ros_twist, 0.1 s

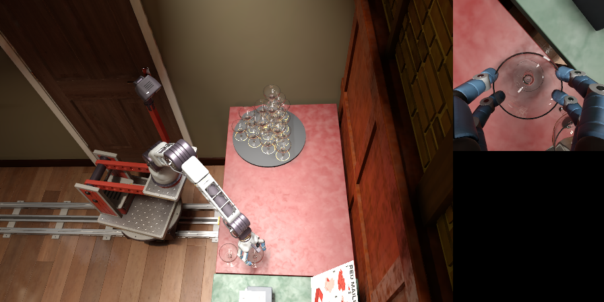R 893 -331 103, 22 -13 -97, -50 -87 0, 77, tips 18 -49 147, 18 44 147, -18 42 147, -18 -43 147. Base. Camera 1168 -876 1852, -27 50 -82, 95 28 -13

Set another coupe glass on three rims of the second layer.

twist: {linear: {x: 0.000, y: 0.000, z: 0.028}, angular: {x: 0.00, y: 0.00, z: 0.00}}
gripper: {position: 0.061}
thumb: {thumb_x: 0.000, thumb_y: 0.000, thumb_z: 0.000}
index: {index_x: 0.000, index_y: 0.000, index_z: 0.000}
middle: {middle_x: 0.000, middle_y: 0.000, middle_z: 0.000}
ring: {ring_x: 0.000, ring_y: 0.000, ring_z: 0.000}
cmd_vel: {linear: {x: 0.000, y: 0.000}, angular: {z: 0.00}}
